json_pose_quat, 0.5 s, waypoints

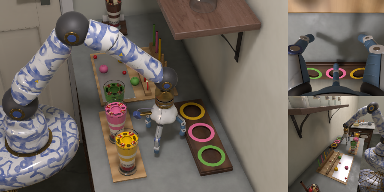R 508 -82 878, -1 0 -100, 50 87 0, 122, tips 0 -69 147, 60 35 147, -59 34 147. Base. Camera 205 -1151 2053, 16 73 -67, 98 -21 0
{"arm": {"position": [0.508, -0.082, 0.878], "rotation": [0.004, -0.257, -0.966, 0.001], "gripper": 0.122, "thumb": [0.000, -0.069, 0.147], "index": [0.060, 0.035, 0.147], "middle": [-0.059, 0.034, 0.147]}, "base": [0.000, 0.000, 0.000]}

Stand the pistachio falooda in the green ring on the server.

{"arm": {"position": [0.523, -0.081, 0.883], "rotation": [0.004, -0.258, -0.966, 0.001], "gripper": 0.089, "thumb": [0.000, -0.056, 0.147], "index": [0.043, 0.025, 0.147], "middle": [-0.041, 0.024, 0.147]}}
